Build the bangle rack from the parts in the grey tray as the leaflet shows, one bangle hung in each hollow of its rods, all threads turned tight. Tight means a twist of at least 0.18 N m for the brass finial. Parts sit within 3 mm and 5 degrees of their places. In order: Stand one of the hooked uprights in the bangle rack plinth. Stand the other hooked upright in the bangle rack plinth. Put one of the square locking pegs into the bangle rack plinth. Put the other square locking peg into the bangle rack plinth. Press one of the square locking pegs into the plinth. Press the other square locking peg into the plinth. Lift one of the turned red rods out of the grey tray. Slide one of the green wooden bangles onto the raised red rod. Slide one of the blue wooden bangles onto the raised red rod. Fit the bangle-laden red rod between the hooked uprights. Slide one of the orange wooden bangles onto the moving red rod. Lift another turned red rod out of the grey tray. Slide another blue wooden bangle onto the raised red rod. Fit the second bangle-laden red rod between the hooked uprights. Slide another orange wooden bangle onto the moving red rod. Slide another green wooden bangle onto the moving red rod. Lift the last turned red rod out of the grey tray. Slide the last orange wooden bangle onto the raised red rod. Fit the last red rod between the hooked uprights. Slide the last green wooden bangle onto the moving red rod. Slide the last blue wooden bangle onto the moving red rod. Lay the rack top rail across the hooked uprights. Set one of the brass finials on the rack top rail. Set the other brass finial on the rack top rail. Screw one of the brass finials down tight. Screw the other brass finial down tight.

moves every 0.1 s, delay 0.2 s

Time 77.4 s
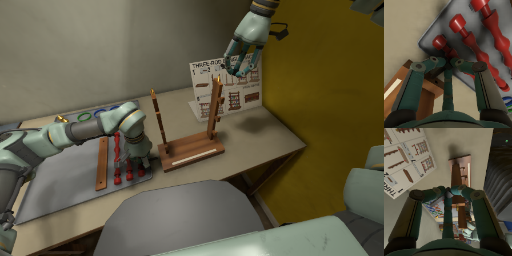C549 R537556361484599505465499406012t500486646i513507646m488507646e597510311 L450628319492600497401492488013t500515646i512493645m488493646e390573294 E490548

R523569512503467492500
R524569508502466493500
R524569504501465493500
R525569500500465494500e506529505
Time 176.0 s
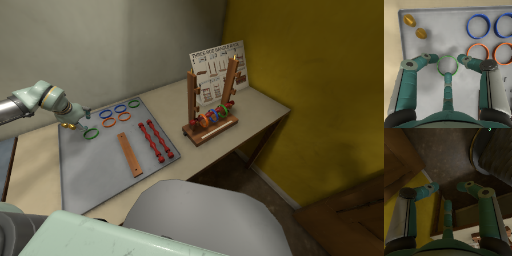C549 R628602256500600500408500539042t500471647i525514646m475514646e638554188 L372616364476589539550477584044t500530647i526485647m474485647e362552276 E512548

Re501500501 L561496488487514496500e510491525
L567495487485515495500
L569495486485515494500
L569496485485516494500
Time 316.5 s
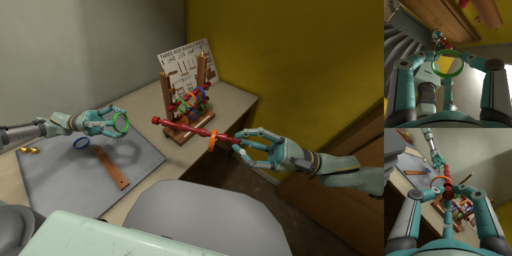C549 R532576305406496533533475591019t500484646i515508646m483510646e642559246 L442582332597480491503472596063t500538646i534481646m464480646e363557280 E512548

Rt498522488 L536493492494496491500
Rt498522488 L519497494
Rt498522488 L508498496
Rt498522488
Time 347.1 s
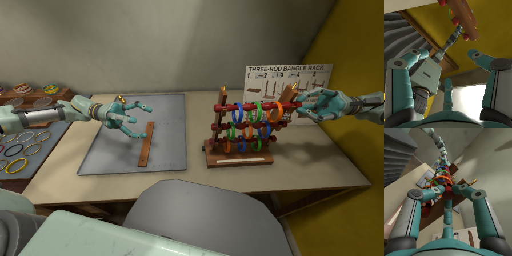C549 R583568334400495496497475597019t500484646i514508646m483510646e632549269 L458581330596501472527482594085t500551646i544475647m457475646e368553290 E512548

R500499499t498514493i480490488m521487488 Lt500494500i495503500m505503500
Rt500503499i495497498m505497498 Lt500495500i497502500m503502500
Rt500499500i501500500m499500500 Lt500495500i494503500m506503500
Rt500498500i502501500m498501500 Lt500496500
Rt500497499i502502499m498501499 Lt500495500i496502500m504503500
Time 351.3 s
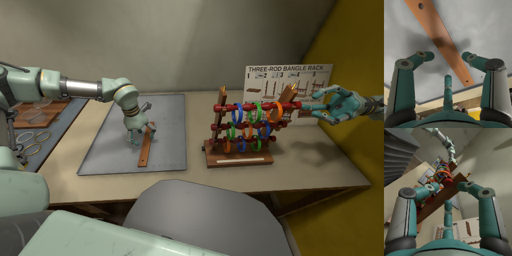C549 R594568334400496497498475597041t500472646i525515647m475515646e631552271 L443626349500600500600500505063t500539647i534481647m466481647e388539314 E512548

L500512499
L500506499
L499502499
hold
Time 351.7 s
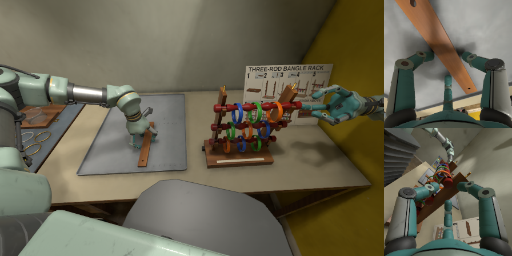C549 R594568334400496497498475597041t500472646i525515647m475515646e631552271 L443632349500600500600500505063t500539647i534481647m466481647e389542315 E512548

Li500500499
hold
Lt500496500i495502500m504502500
Lt500495500i496502500m505502500
L500499499t500495500i496502500m505503500
Lt500495500i496502500m505503500
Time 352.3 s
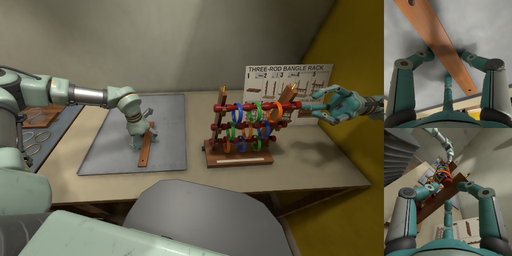C549 R594568334400496497498475597041t500472646i525515647m475515646e631552271 L443633349500600500600500505061t500538647i533481646m467481647e389542315 E512548

Lt500495500i496502500m505503500
Lt500499500i496503500m502501500
Li496503500m500500499
Li495503500
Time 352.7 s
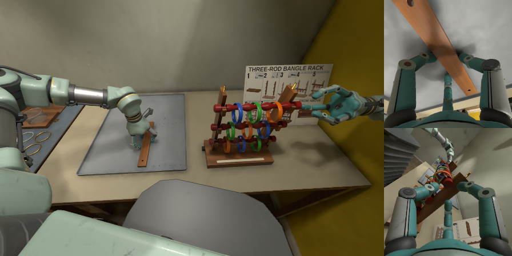C549 R594568334400496497498475597041t500472646i525515647m475515646e631552271 L443633349500600500600500505050t500533647i528483647m472484647e389542315 E512548

Li495503500m499500500
Lt500496499i497502499m503502500
Lt500492498i494505497m508505498
Lt500488496i490508495m512508496
L499498499t500488496
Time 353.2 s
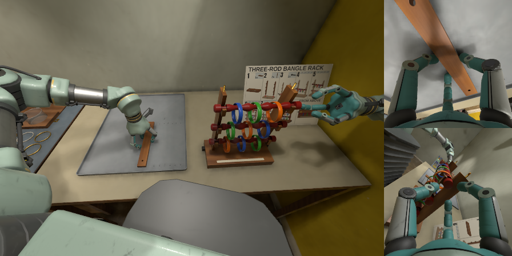C549 R594568334400496497498475597041t500472646i525515647m475515646e631552271 L443633349500600500600500505046t500534647i524485647m473484647e389542315 E512548

L499493499t500487496i492509496
L500485499t500488497i495509497m504508498
L500474499m503508498
L500463499i497510497m502508498
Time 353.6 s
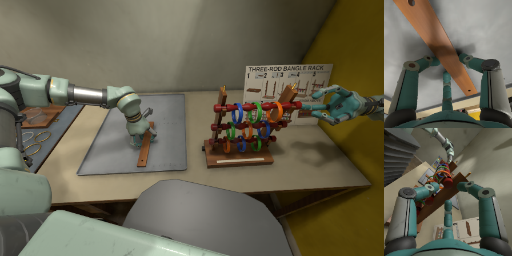C549 R594568334400496497498475597041t500472646i525515647m475515646e631552271 L443632349500600500600500505038t500533647i519486645m480485645e389542315 E512548

L500453499
L500445499
L500436499t500487496i498510498m501508498
L500429499e501464489
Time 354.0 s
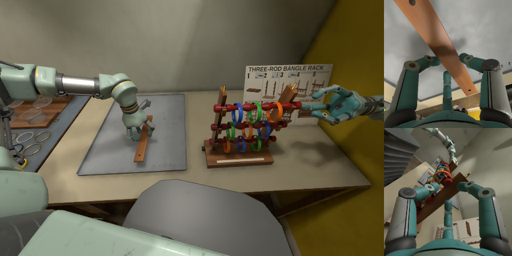C549 R594568334400496497498475597041t500472646i525515647m475515646e631552271 L443619349500600500600500505038t500533647i519487645m480486645e387537312 E512548

L500424499
L500422499
L501421499i499510498m500508499
L503422500500501501500
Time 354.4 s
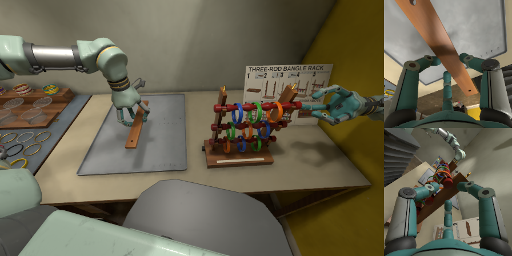C549 R594568334400496497498475597041t500472646i525515647m475515646e631552271 L443594349500600500600500505038t500534647i519487645m480486645e386525308 E512548

L511427505500506502500
L521435510500511502500m499509499
L537445517500518503500
L549454522501524504500
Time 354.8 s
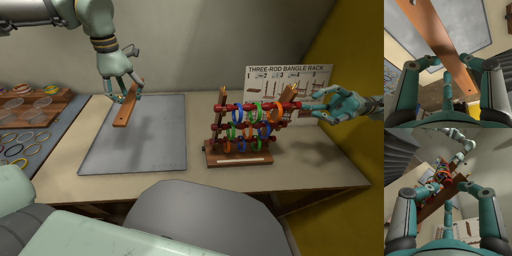C549 R594568334400496497498475597041t500472646i525515647m475515646e631552271 L445567350499600500600501501038t500534647i519487645m480487645e390512304 E512548

L560461522501528504500i493506496m507505496
L566466519501530504500
L570470514500530503500
L571474509500530502500i495508497m504506498
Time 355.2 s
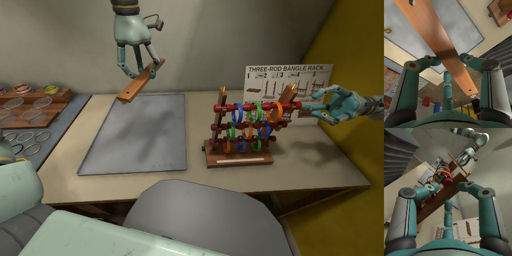C549 R594569334400496497498475597041t500472646i525515647m475515646e631552271 L463551358495600501596505472037t500534647i518487645m481487645e409499309 E512548

L573478502500530501500
L574482497500530500500
L574486492499530500500
L574489488498530499500
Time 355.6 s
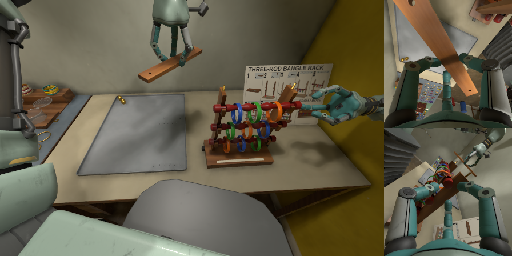C549 R594569334400496497498475597041t500472646i525515647m475515646e631552271 L489542361493600503579508439036t500533647i517486644m482486644e435493314 E512548

L573492483498530499500
L572495479498530498500
L571498473498530497500
L568501470498529497500
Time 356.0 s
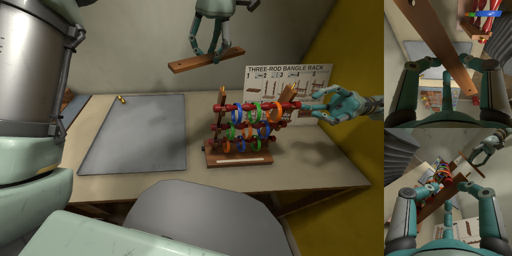C549 R594569334400496497498475597041t500472646i525515647m475515646e631552271 L516539357495600503551505414036t500533647i517486644m482486644e459492314 E512548

L561504468498527497500
L552508469498523498500
L537515477498517498500
L524519487499511499500
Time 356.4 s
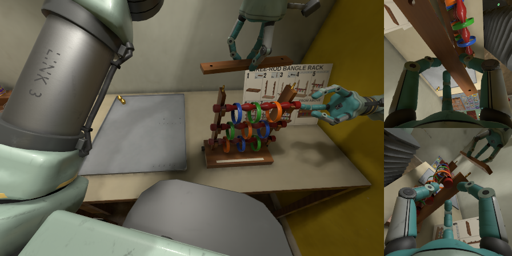C549 R593569334400495497498475597041t500472646i525515647m475515646e630552271 L540540346498600501519502402036t500533647i517486644m482486644e480496310 E512548

L511519495
L503514498500502499500
L499508498
hold
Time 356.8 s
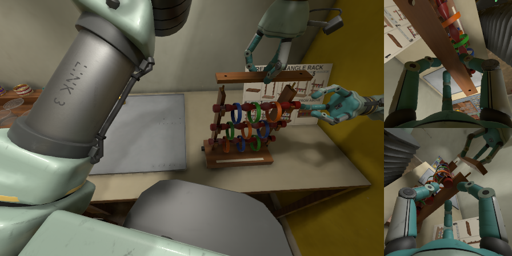C549 R593569334400495497498475597041t500472646i525515647m475515646e630552271 L549546342499600500506500400036t500533647i517486644m482486644e488500309 E512548

hold
hold
hold
hold
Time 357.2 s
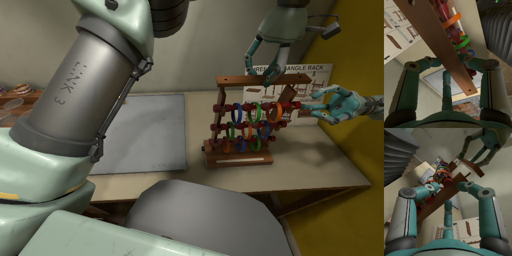C549 R593568334400496497498475597041t500472646i525515647m475515646e630552271 L550548342500600500506500400036t500533647i517486644m482486644e487501310 E512548

hold
L496499499
L495499499
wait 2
L498499498
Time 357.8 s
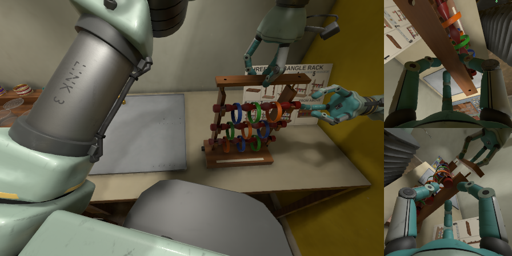C549 R593569334400496497498475597041t500472646i525515647m475515646e630552271 L549548342500600500506500400036t500533647i517486644m482486644e487501310 E512548

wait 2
L498500498499500500500
L498501498498499500500
L498502499496499500500
L499502499496499500500
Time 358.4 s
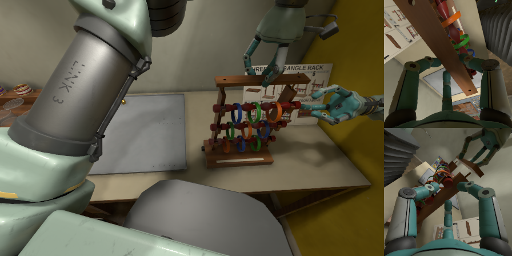C549 R593568334400496497498475597041t500472646i525515647m475515646e630552271 L549548342500600500506500400036t500533647i517486644m482486644e486501310 E512548

L499502499
L498502498498500500500
L498502498
L497504498
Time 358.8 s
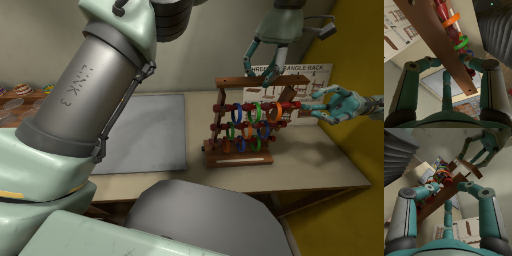C549 R593569334400496497498475597041t500472646i525515647m475515646e630552271 L549549342500600496507496400036t500533647i517486644m482486644e488502310 E512548

L498504498
L498504498
L498502498
hold
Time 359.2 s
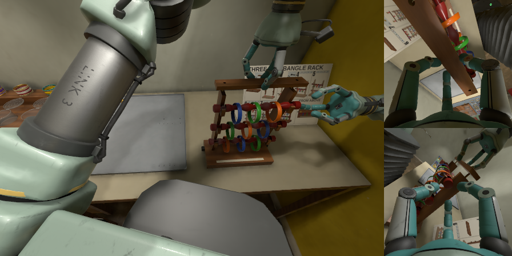C549 R593568334400496497498475597041t500472646i525515647m475515646e630552271 L549550342500600495507495400036t500533647i517486644m482486644e488503311 E512548

hold
hold
L497501499
L497503499
L498505498
